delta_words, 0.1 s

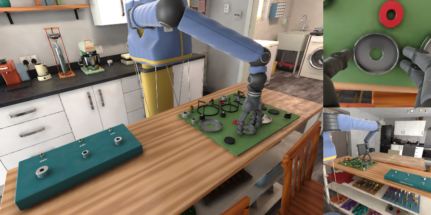R 414 553 773, 0 100 0, 84 0 55, 100, tips 0 -62 177, 15 61 178, -15 61 178. Base. Camera 584, -3 47 88, 100 7 0

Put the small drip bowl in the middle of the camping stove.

R right 0 tipaway 0 close 11t500507500i500495500m500495500 B500500500
